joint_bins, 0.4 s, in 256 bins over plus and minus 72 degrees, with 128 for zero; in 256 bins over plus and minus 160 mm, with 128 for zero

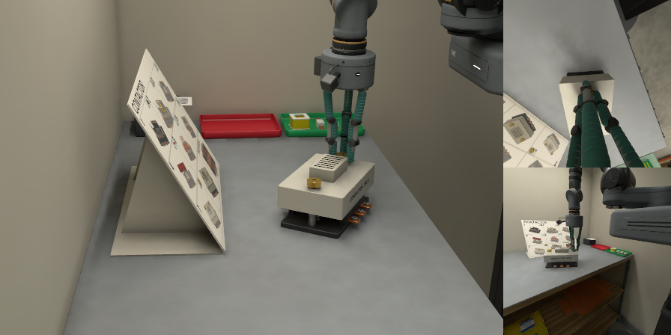R joints -38 29 33 142 -3 5 91, 422 137 951, 0 0 -100, -99 -15 0, 23. Torso joints 878. Base. Camera 722 1446 1427, -9 -93 -36, -100 9 1

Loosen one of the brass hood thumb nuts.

147 97 127 133 125 124 54 32 128 128 128 128
